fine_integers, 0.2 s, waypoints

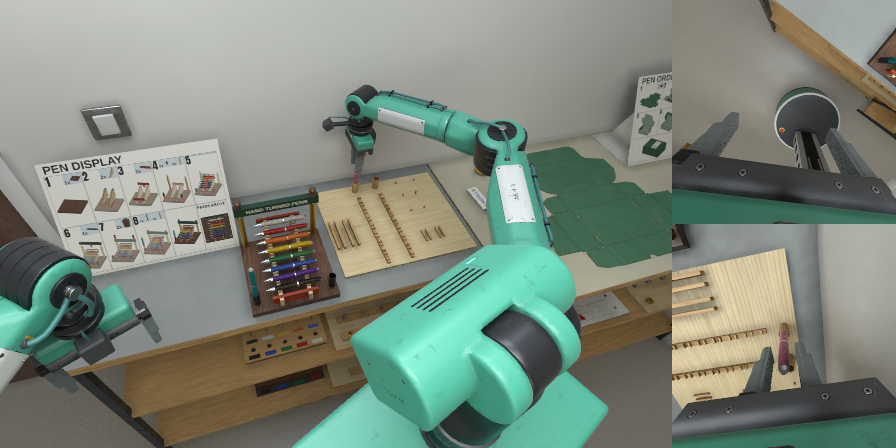R 719 -459 123, 0 0 -100, 93 -37 0, 28. L 426 282 330, 0 0 -100, 0 -100 0, 110. Camera 45 201 915, 50 -44 -75, -63 -78 4
71947,-45859,12331,-25984,-17597,-54,2772,42588,28204,33045,-31405,-8,26,11000

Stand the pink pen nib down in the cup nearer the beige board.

71980,-45821,12314,-25984,-17598,-50,434,42592,28200,33046,-31408,-4,26,11000
